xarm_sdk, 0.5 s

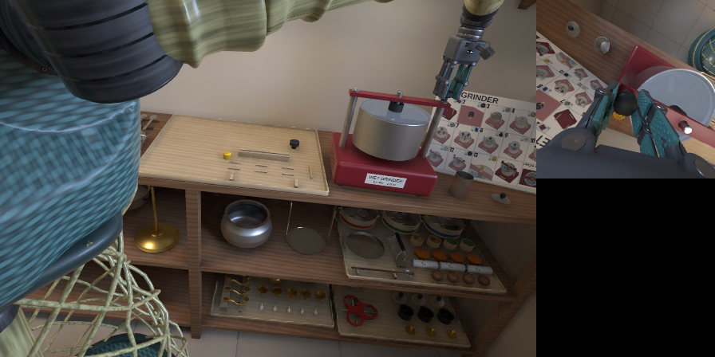R 994 -393 315, 0 0 -100, -71 71 0, 33. Base. Camera -118 -574 581, 69 49 -54, 63 -77 10
arm.set_servo_cartesian([993.5, -393.3, 315.1, -179.9, -0.1, -135.0])
arm.set_gripper_position(249)
base.move(0.0, 0.0, 0.0)

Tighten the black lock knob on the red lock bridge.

arm.set_servo_cartesian([992.7, -393.0, 315.0, -180.2, -0.2, -130.0])
arm.set_gripper_position(327)
